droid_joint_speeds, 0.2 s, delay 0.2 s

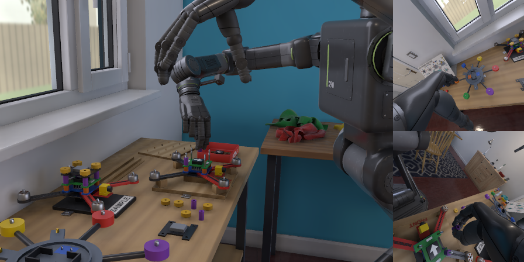R joints 79 48 -84 103 110 -65 -56, 409 -120 893, 0 0 -100, -23 97 0, 3, tips 15 37 124, 24 55 125, 6 55 125, -10 42 56, -22 42 51. L joints 96 75 -59 107 81 -90 30, 449 386 1136, 0 0 -100, -100 0 0, 96, tips 15 12 123, 21 -106 124, 4 -106 125, -13 -107 122, -28 -104 102. Torso joints 276. Camera 509 978 1194, -8 -97 -23, -100 8 2

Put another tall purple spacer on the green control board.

[-0.06, 0.24, 0.05, 0.09, 0.06, -0.22, -0.38, 1.00, 0.000, 0.000, 0.000, 0.000, 0.000, 0.000, 0.000, 0.000, 0.000, 0.000, 0.000, 0.000, 0.000, 0.000, 0.000, 0.00, 0.00, 0.00, 0.00, 0.00, 0.00, 0.00, 0.00, 0.000, 0.000, 0.000, 0.000, 0.000, 0.000, 0.000, 0.000, 0.000, 0.000, 0.000, 0.000, 0.000, 0.000, 0.000, 0.000]
